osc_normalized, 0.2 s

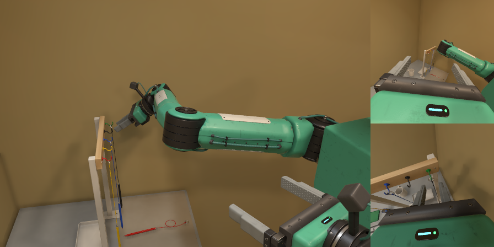R 567 -735 1297, 76 -29 -58, -36 -93 -1, 34. L 467 62 1541, 28 -96 -7, -96 -28 -1, 110. Camera 731 417 1895, -31 -83 -46, -94 35 0

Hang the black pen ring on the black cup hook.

[0.006, -0.026, -0.002, -0.005, 0.003, -0.010, 0.39, 0.000, 0.002, 0.000, 0.000, 0.000, 0.000, -1.00]
